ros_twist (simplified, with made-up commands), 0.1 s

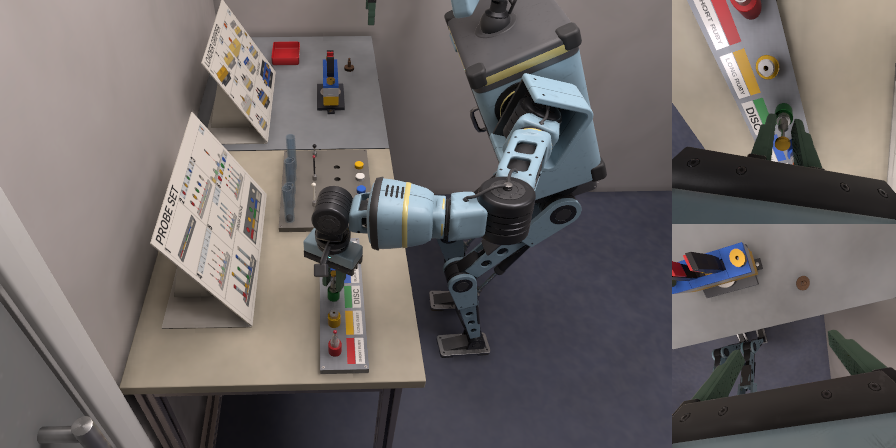R 380 -441 217, 0 0 -100, 0 -100 0, 110. L 511 524 51, 0 1 -100, 87 -49 0, 22. Base. Camera 516 1237 935, -1 -71 -70, -100 2 0

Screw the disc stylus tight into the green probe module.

right_twist: {linear: {x: 0.000, y: 0.000, z: 0.000}, angular: {x: 0.00, y: 0.00, z: 0.00}}
right_gripper: {position: 0.110}
left_twist: {linear: {x: 0.000, y: 0.000, z: 0.000}, angular: {x: 0.01, y: 0.01, z: 2.09}}
left_gripper: {position: 0.022}
cmd_vel: {linear: {x: 0.000, y: 0.000}, angular: {z: 0.00}}
